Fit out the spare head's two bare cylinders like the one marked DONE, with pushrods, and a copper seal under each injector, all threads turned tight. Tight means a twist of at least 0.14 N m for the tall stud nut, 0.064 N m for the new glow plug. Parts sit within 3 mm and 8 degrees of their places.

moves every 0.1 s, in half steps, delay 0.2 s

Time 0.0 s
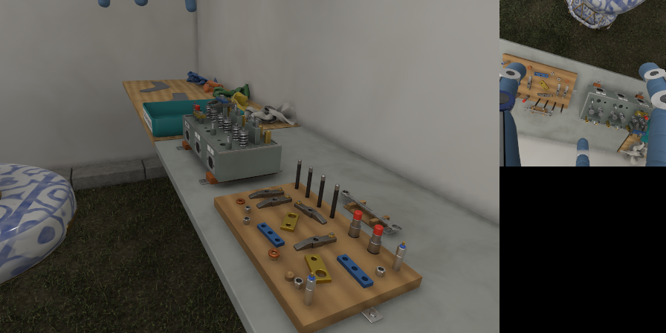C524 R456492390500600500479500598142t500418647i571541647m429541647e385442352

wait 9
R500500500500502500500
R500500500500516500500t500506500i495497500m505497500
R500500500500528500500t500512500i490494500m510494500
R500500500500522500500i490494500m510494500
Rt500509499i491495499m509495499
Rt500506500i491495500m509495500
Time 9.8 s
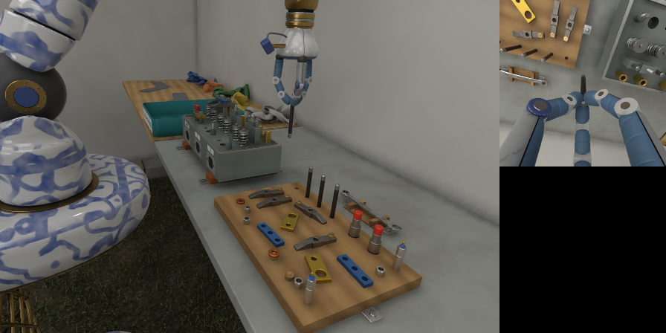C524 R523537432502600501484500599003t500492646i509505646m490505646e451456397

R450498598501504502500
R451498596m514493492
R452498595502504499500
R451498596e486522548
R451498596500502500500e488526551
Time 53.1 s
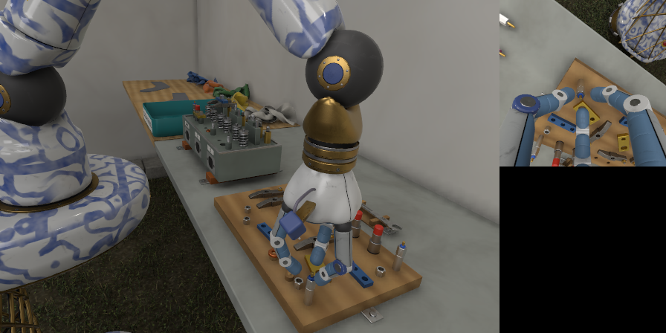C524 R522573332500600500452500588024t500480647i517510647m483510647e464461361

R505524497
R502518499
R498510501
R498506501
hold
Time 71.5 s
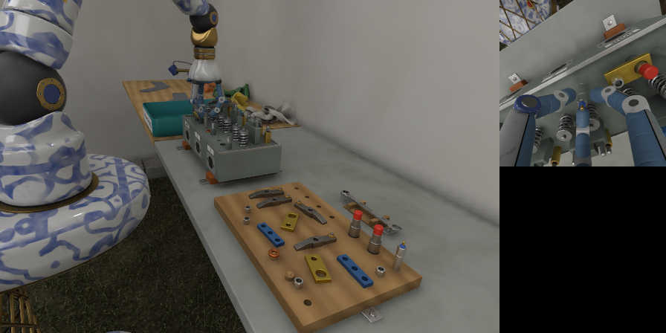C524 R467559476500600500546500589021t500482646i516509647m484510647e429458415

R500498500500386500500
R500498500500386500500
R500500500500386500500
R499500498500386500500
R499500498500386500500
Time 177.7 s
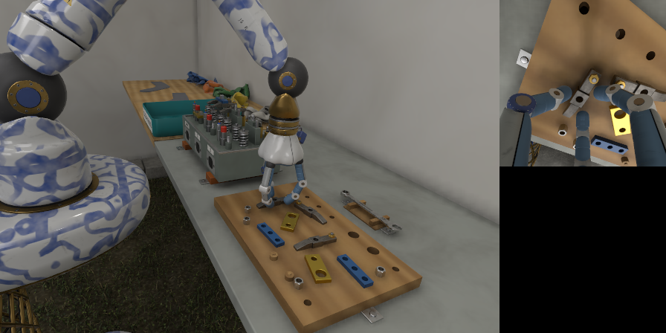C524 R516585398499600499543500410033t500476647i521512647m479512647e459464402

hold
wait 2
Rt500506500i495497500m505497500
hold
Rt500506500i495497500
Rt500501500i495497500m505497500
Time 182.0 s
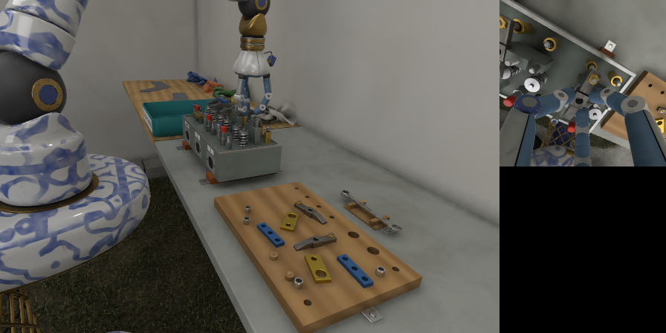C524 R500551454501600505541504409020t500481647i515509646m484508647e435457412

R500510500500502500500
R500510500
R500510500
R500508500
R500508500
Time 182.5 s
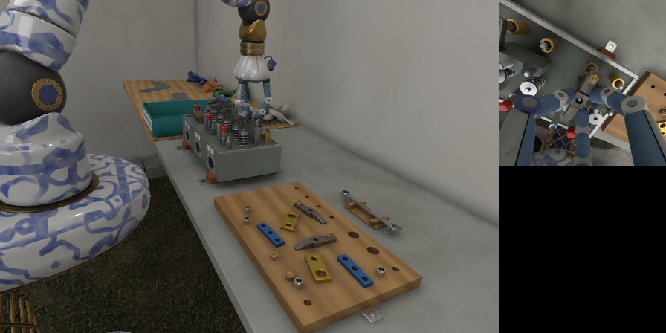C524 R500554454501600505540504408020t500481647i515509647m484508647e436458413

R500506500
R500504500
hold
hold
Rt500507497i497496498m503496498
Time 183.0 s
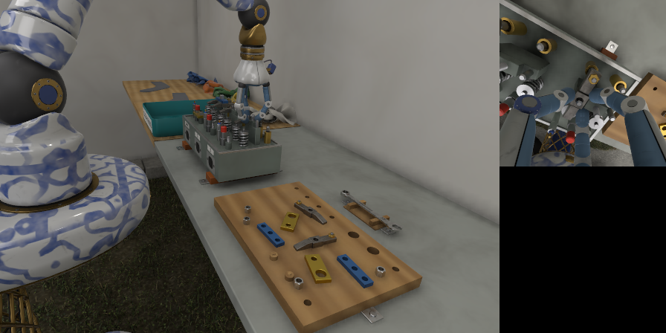C524 R500556455501600505540504408020t500481647i515509647m485508647e436459414

Rt500503499i499498499m501498499
Rt500499500i501500500m499500500
Rt500499500i501501500m499501500
Rt500498500i502501500m498501500
Rt500498500i502501500m498501500
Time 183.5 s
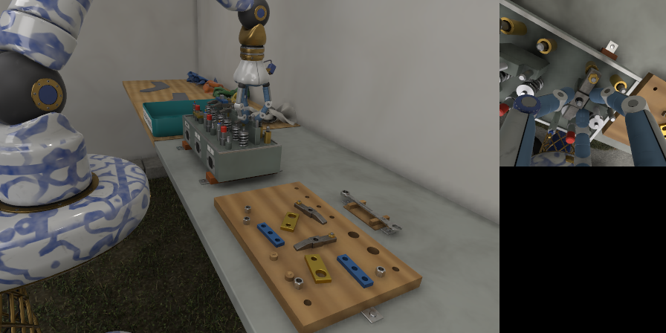C524 R500556455501600505540504408022t500479648i516509647m484509647e436459414

Rt500495499i505503500m495502500
Rt500497499m496502500
Rm497502500
hold
R499498498i501500500
R499476498t500501500
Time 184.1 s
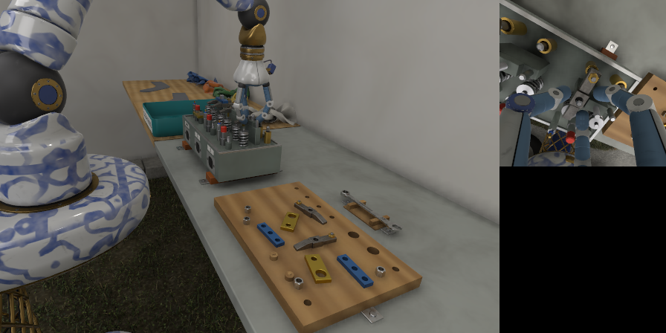C524 R500556455501600505540504408033t500475647i521512647m479512647e436459414

R502452495500496500500
R510448472500476500500
R519460445500454500500
R525484426502436499500
R526506421502426499500
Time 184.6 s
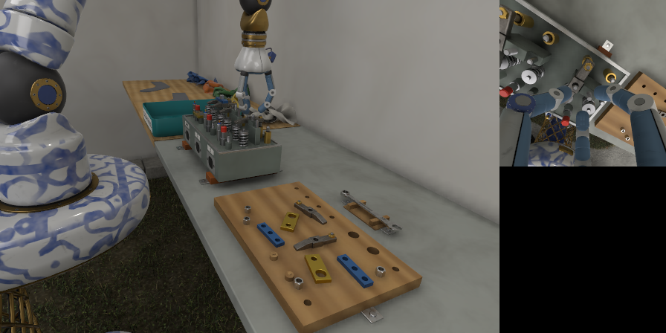C524 R502547451501600505550504414033t500476647i521512647m479512647e435456410

R527518423500422500500
R527522423500422500500
R527524423501422497500
R527524423501422497500
R526524424499422498500
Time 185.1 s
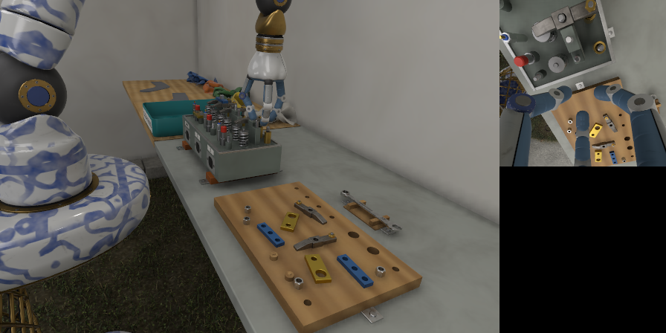C524 R509550430498600506593504464033t500476647i521512647m479512647e441453400

R526524424499420498500
R526524424501420497500
R526524421501422497500
R526524421501422497500
R526524424499422498500
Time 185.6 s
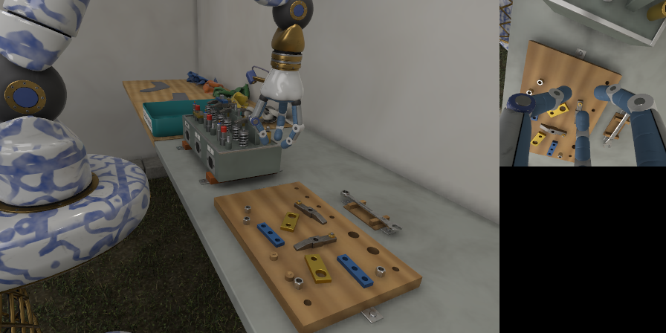C524 R516556410496600504594502535033t500476647i521512647m479512647e448453392

R526524425500422496500
R526524425500422496500
R525524422500422496500e526512473
R527524423500420496500
R526526425500422496500
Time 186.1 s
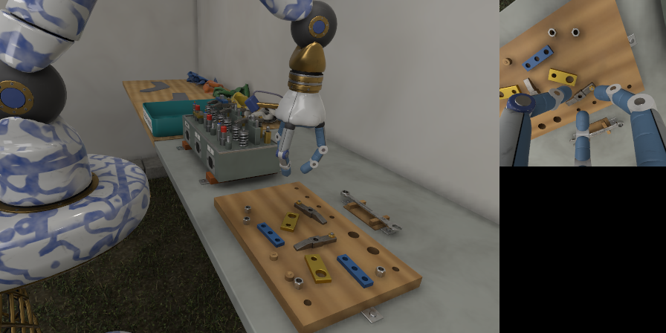C524 R523563389497600502548500588033t500476647i521512647m479512647e456456384

R525532426500422496500
R523542432500422496500
R519550441500424496500
R513552460498448496500
R507548478498478496500
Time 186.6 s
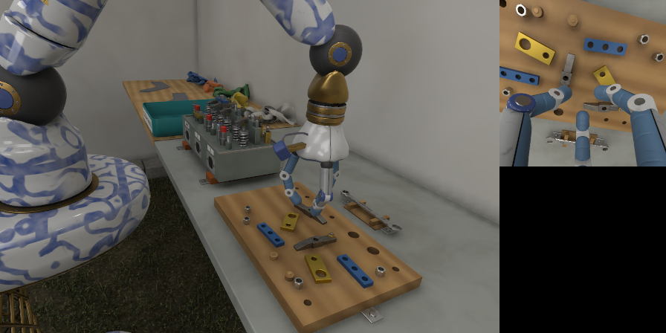C524 R530572370499600501479499598033t500476647i521512647m479512647e464460374

R503530492
R501512497500500500500
hold
hold
R501510502499500498500
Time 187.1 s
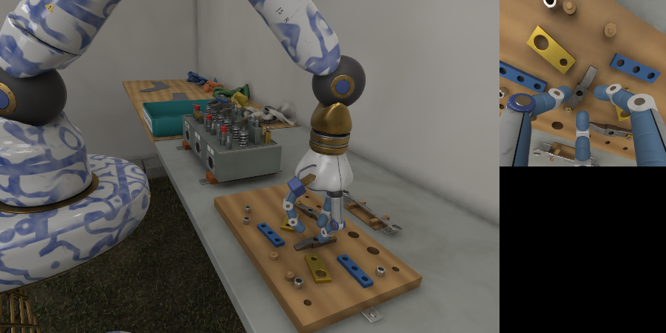C524 R531581365500600500463500593033t500476647i521512647m479512647e469464369

R501520502499498498500
R501522502
R500518500
R500510500
R500506500
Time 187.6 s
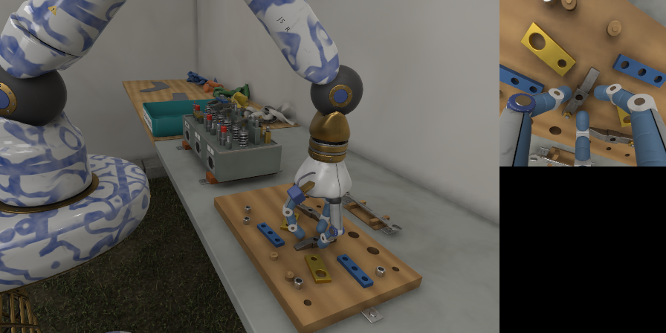C524 R531584366501600500462500593033t500476647i521512647m479512647e471466369

hold
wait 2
Rt500505500i495497500m504498500
hold
Rt500505500i495497500m504498500
Rt500501500i495497500m505497500
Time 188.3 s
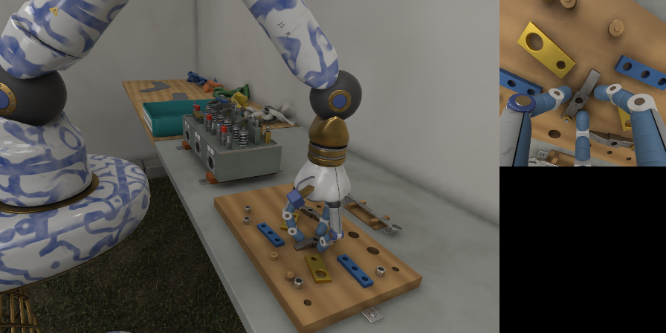C524 R531586366501600500462500593031t500477647i521512647m479512647e472467369

Rt500499500i495497500
Ri494497500m500499500
Rt500502499i498498499m502499499
Rt500507498i495497497m505497497
hold
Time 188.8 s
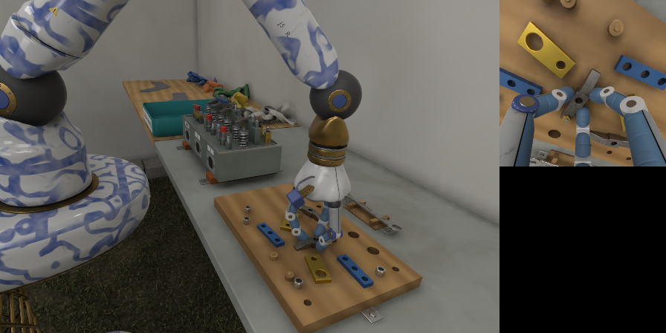C524 R531586366501600500462500593022t500478647i515509648m484509647e472467369

Rm505496498
Rt500505498i496496497
Ri497495498
Rm502496499
hold
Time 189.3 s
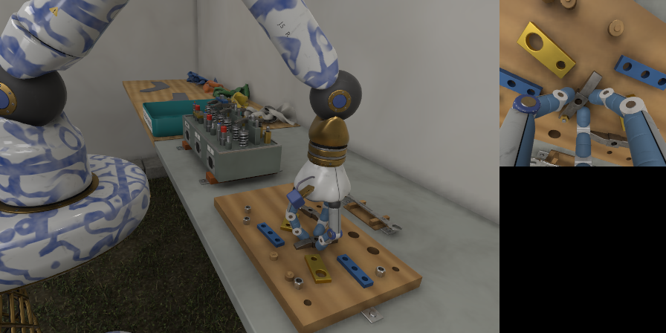C524 R531586366501600500462500593019t500480647i513509647m486509646e472467369

hold
R498474505
R496448513
R485434537i499495498
R475436560
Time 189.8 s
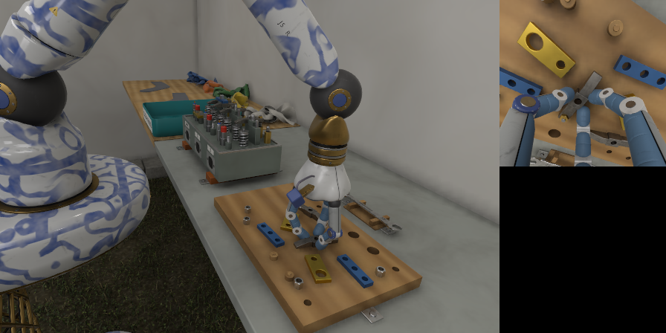C524 R531584366501600500462500593019t500480647i513509647m486509646e471466370

R469444579500498500500t500507497i498494498m502496498
R469454588i497494498m502495498
R467462592m503495498
R465466593501498502500m502495498
R465466593t500508497
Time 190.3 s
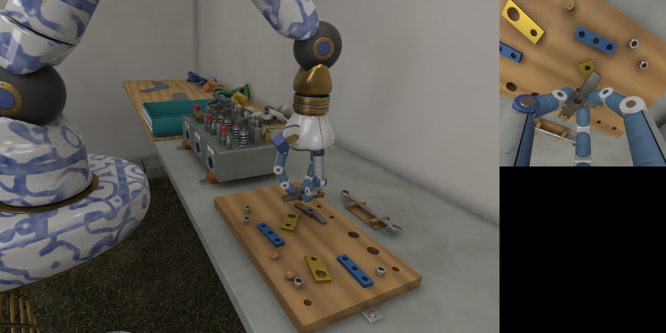C524 R525569382502600500462501592018t500479647i513508646m487508646e459457376

R468466594i497494498
R466466594
R465464593500498500500
R465464593
R467464592
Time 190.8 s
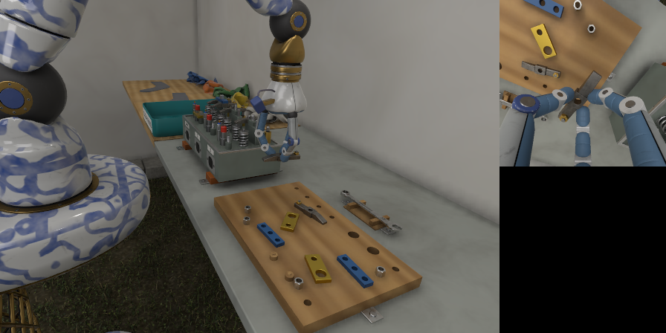C524 R516560407501600500461501592018t500479647i513508647m487508646e451453383

R467466592501498502500
R465466593
R468466594
R468466594502498499500e489504535
R467466592
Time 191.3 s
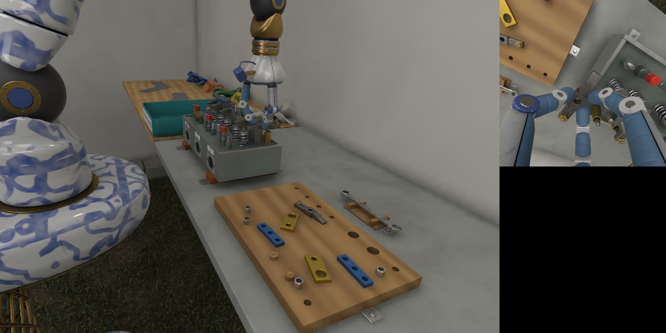C524 R506550432501600500459501591018t500479647i513508647m487508646e446452390

R465466593501498502500
R465468593501498502500
R468476594
R468502586
R474528576
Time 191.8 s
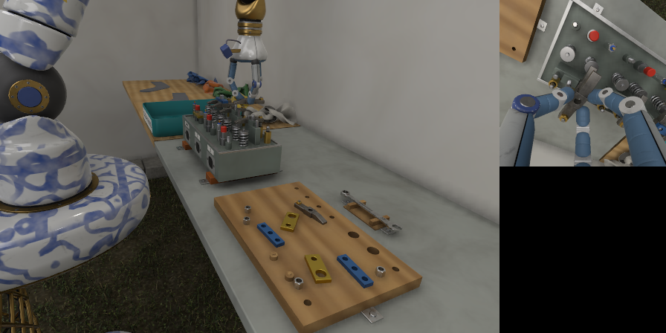C524 R497542457501600500458500591018t500479647i513508647m487508646e444454399

R483542549500498500500
R492542520
R497526504
hold
R500500500
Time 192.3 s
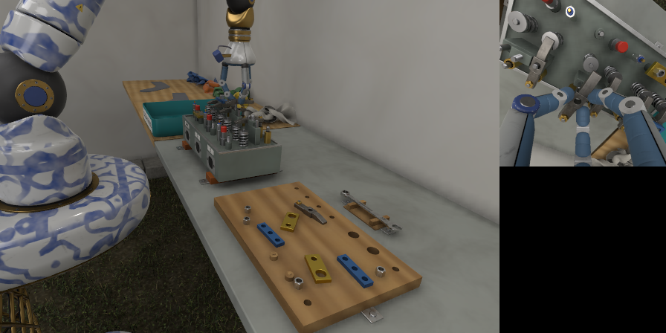C524 R491548473501600499457501590018t500479647i513508647m487508646e446460409

hold
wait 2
R499500498499496498500
R497506499495488494500
R497508499492486493500
R497510499
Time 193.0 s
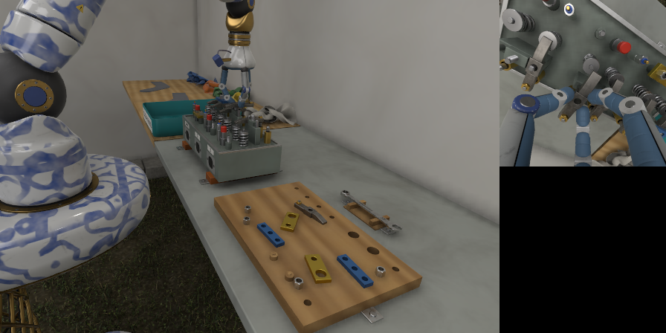C524 R491549473501600500456501590018t500479647i513508647m487508646e447460409

R499510498
R500510500500498500500
R500510500
R500508500
R500508500
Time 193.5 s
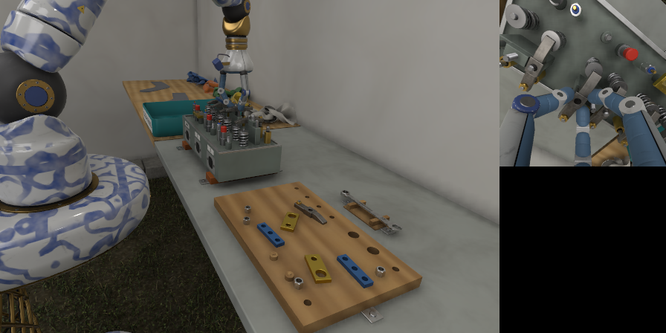C524 R491552472504600496450506587018t500479647i513508647m487508646e446461411

R500510500m501495499
R499510498
R499498498
hold
hold
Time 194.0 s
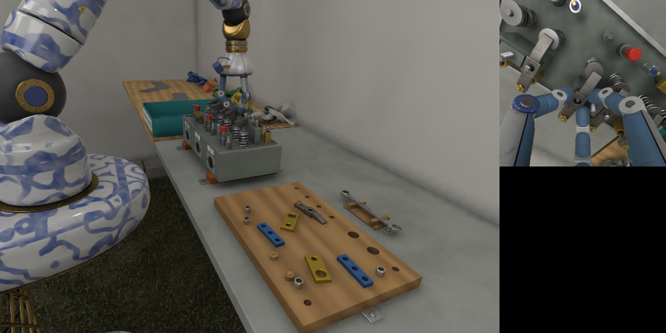C524 R491554473505600497450505586018t500479647i513508647m487508645e446461411

hold
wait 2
Rt500504498i499497499m501498499
Rt500499500i499500500m501500500
Ri501500500m499500500
Rt500499500i502501500m498501500
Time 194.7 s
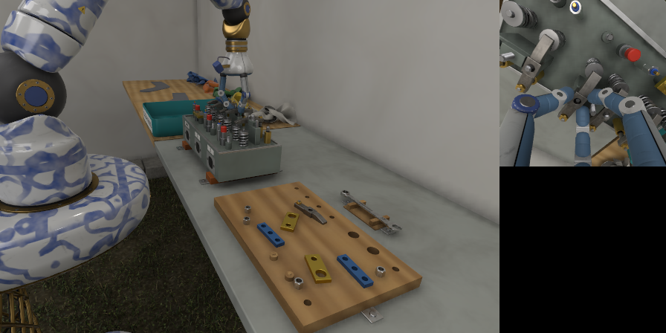C524 R491553472504600496450505586019t500479647i513508647m487508646e446461411

Rt500498500i503501500m497502500
Rt500497500i503501500m496502500
Rt500497500i507504500m493504501
Rt500499499i506503500m492504501
Rm495503501
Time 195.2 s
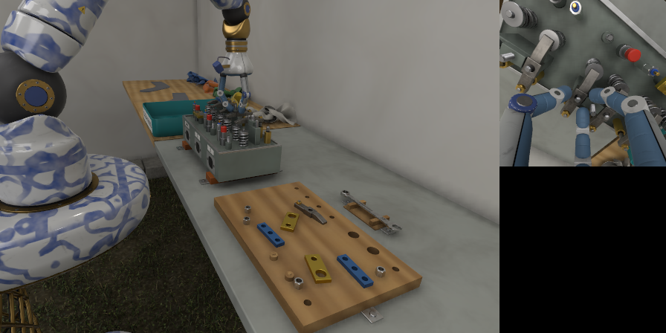C524 R491554472504600496450505586025t500475647i515509647m484509646e446461411

Rt500501499m498501500
R500484500
R501458497
R505440488500512500500
R514436475500534500500
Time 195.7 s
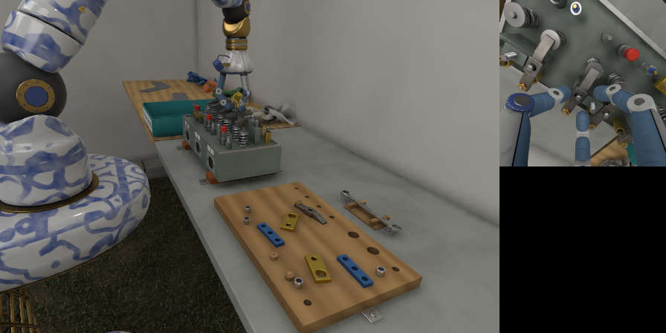C524 R491551472504600496450506586033t500475646i521512647m478512646e446461411

R520452460498554501500
R526476450498568501500
R526496446498576501500
R528506445498580501500
R526512446498580501500
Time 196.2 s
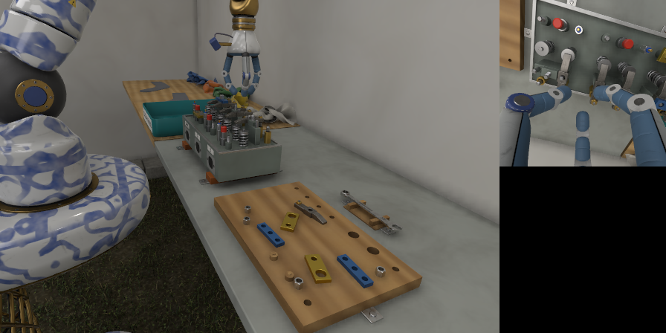C524 R496540463502600494490506599033t500475646i521512647m478512646e444457406

R527516448497580499500
R528518445497580499500
R528516445499580498500
R528516445499580498500
R527516448497580499500
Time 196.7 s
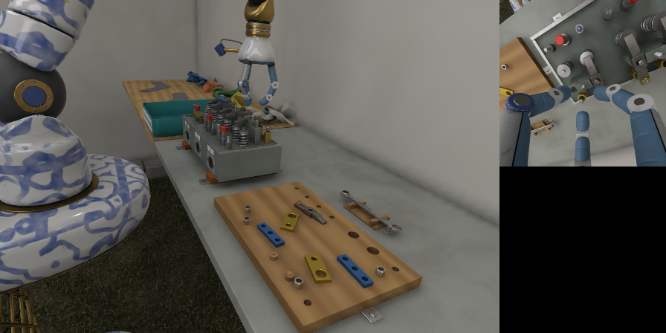C524 R503544449497600493560507580033t500475646i521512647m478512646e445456403

R526516446498580501500
R526516446497580499500
R526516446497580499500
R527516448497580499500
R528518445497580499500
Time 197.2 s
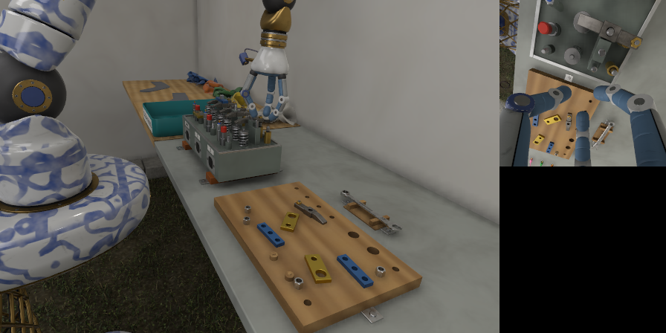C524 R510548435493600495598507519033t500475646i521512647m478512646e447456401

R525518444496580497500
R526516446496578497500
R526516446496578497500e509506504
R526516446496580497500e510508506
R525516449498580496500e511508503
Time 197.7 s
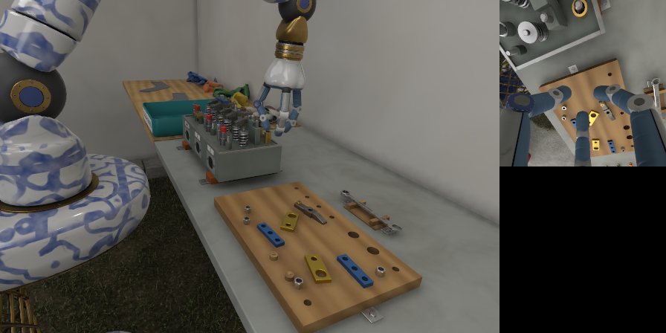C524 R517553421492600499585506448033t500475646i521512647m478512646e450457400

R526516446498580496500
R526516446496578497500
R526516446496578497500
R527518448496580497500
R525522449496580497500
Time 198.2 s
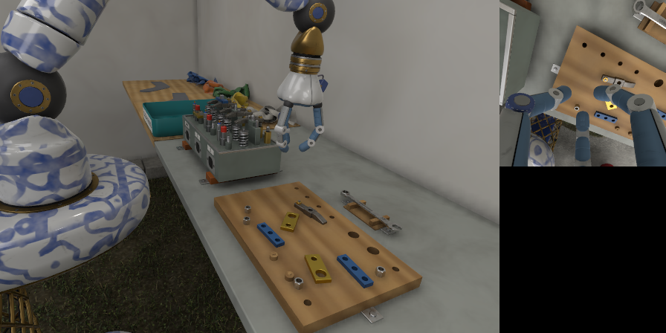C524 R524557406494600501529503404033t500475646i521512647m478512646e453460401

R524528451496578497500
R522534455496580497500
R518542461495580496500
R515548468495578496500
R511554474495576496500
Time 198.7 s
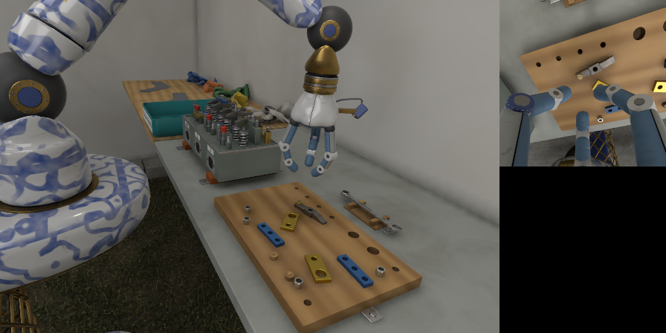C524 R530565394497600502457500410033t500475646i521512647m478512646e459465403

R507556483496560497500
R504556491
R502542495
R501520497500500500500
hold
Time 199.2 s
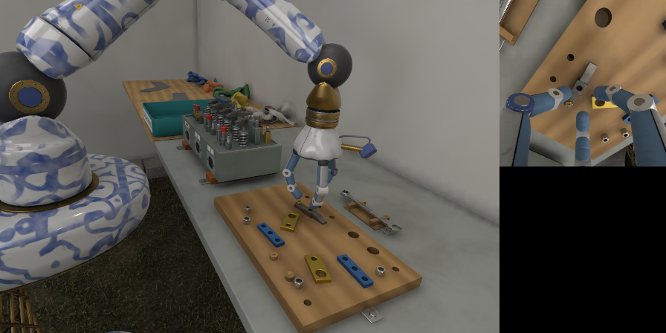C524 R533579389500600499420499440033t500475646i521512647m478512646e466473408

hold
R501512502
R500524504501498497500
R499526503
R498518501
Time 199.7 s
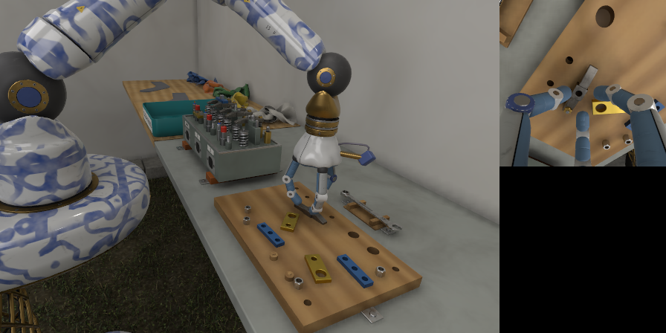C524 R533582389500600500420499440033t500475646i521512647m478512646e467475408

R500510500
R500506500
hold
hold
hold
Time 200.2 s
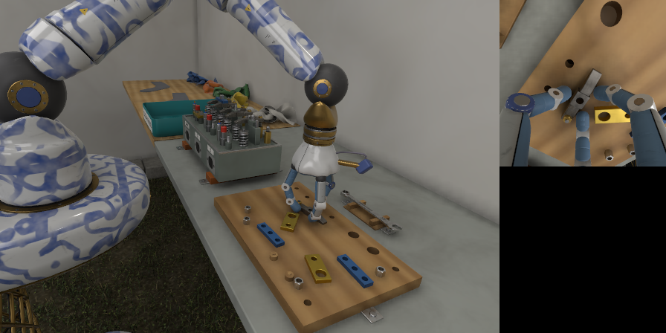C524 R533586389501600500420500440033t500475646i521512647m478512646e469476408

Rt500504500i495497500m504498500
hold
Rt500504500m504498500
Rt500504500i495497500m504498500
Rt500504500i495497500m504498500
Rt500499500m504497500
Rt500501499i497498498m501499499
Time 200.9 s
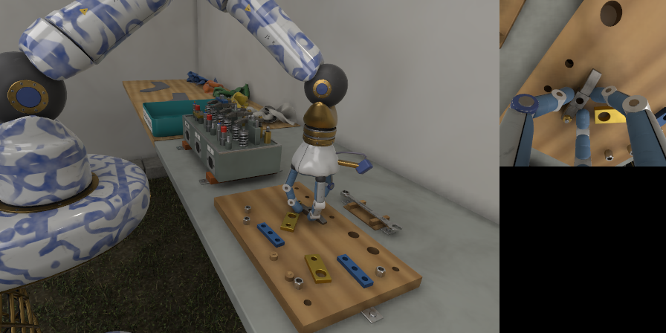C524 R533586389501600500420500440024t500479647i516510647m482510647e469476408

Rt500505498i493496496m504497497
Rt500508497i493495496m505497497
hold
Ri495494497
Ri496494497m502496499
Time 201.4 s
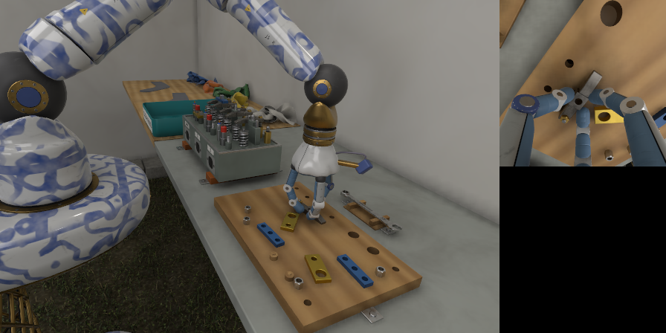C524 R533586389501600500420500440019t500480647i513509647m485509646e469476408

Ri496493497
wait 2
R497474504500498500500
R496450509500490500500
R492448515500464500500i497493497m501496499
R490458519500436500500
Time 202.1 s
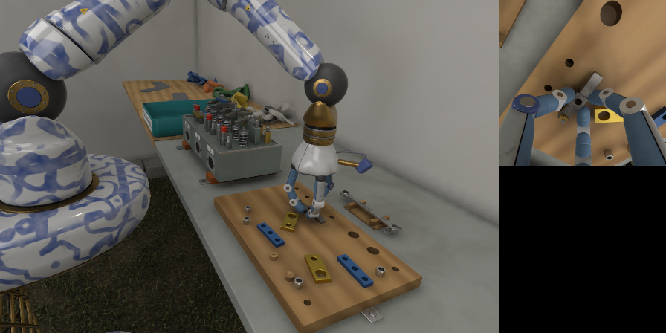C524 R533584389501600500421500439018t500480647i513509646m487509646e468475408

R488466524501424502500
R487468527498420501500
R486472530498420501500
R483474532500420500500e479478491
R483476532501422502500
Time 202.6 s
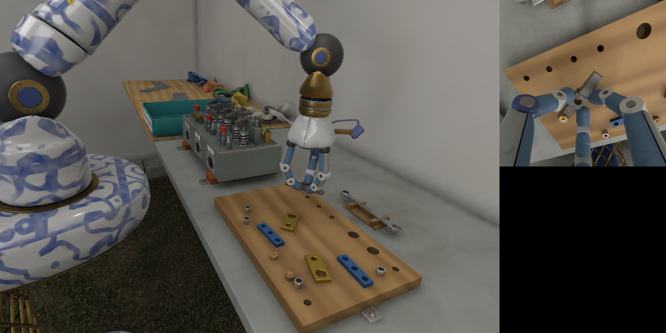C524 R530573395501600500463500407018t500480647i513508646m487508646e461467405

R484478533501422502500i498493498m500496499
R484480533500420500500
R482480534500420500500
R483480536501420502500
R484480535501422502500
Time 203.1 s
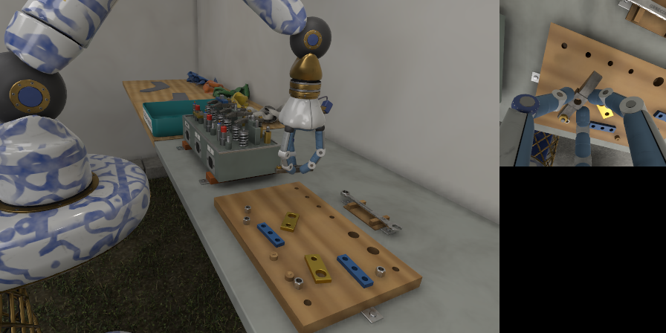C524 R525567403501600500535499406018t500479647i513508646m486508646e456461402

R484478533500422500500
R482480534500422500500
R482480534501422502500
R484480533501420502500
R482478534500420500500
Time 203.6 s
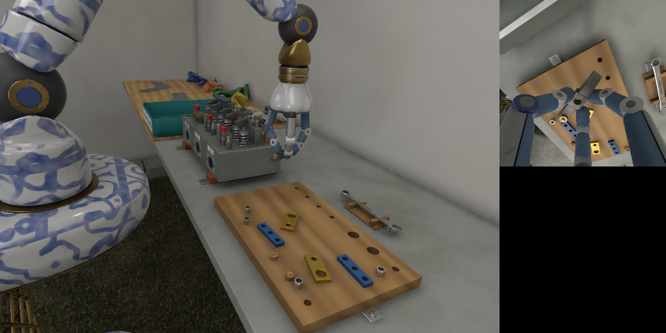C524 R521562413501600500588499453018t500479647i513508646m486508646e452457398

R482480534500420500500
R483480536500420500500
R484480533501422502500
R484480533500422500500
R484480533500420500500
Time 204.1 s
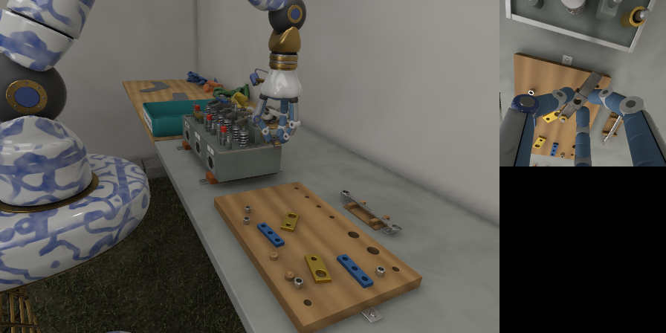C524 R516557422501600500597499525018t500479647i513508646m486508646e449455395

R483480536500420500500
R483480536500420500500
R482480534500420500500
R482480534500422500500
R484482535500422500500
